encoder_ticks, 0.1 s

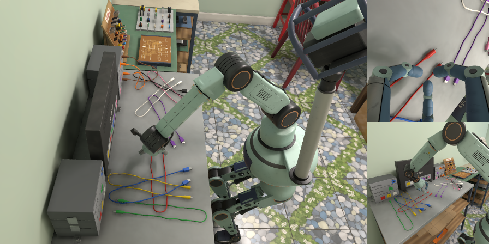R joints -23 32 92 143 -67 15, 472 76 47, -1 -54 -84, -87 -42 28, 22, tips 0 -19 133, 17 10 133, -17 10 133. Torso joints 171. Base. Camera 481 932 1123, -9 -68 -73, -100 4 9
1785,2409,3093,3673,1290,2216,22,0,-19,133,17,10,133,-17,10,133,171,0,0,2048

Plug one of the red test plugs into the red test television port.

1790,2411,3094,3671,1296,2215,22,0,-19,133,16,9,133,-17,9,132,171,0,0,2048
